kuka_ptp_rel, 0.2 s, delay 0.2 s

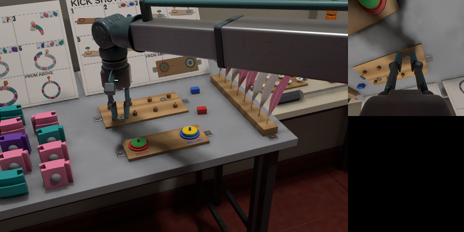R joints -31 81 233 210 0 -82 49, 815 460 39, 0 0 -100, 32 95 0, 20. Torso joints 691. Base. Camera -84 603 585, 81 -26 -53, -33 -94 -3

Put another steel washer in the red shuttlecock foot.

PTP_REL {A1 -0.12, A2 -0.65, A3 0.4, A4 0.4, A5 0.00, A6 0.60, A7 0.15}
GRIP(0.0)
